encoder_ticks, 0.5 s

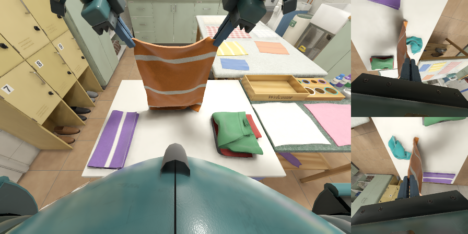R joints 111 42 -85 96 -77 80 -36, 512 -123 1182, 31 33 -89, -95 0 -33, 4. L joints 126 42 -107 97 -66 69 -40, 510 131 1178, 31 -32 -90, 94 0 33, 3. Torso joints 414. Base. Head 0 52. Camera 105 0 1335, 62 0 -78, 0 -100 0
3310,2526,1076,3140,1174,2961,1633,4,3487,2526,830,3153,1297,2831,1589,3,414,0,0,2048,2047,2635

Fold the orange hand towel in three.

3290,2581,1066,3288,1176,2959,1724,0,3505,2574,797,3301,1286,2816,1675,0,413,0,0,2048,2047,2635
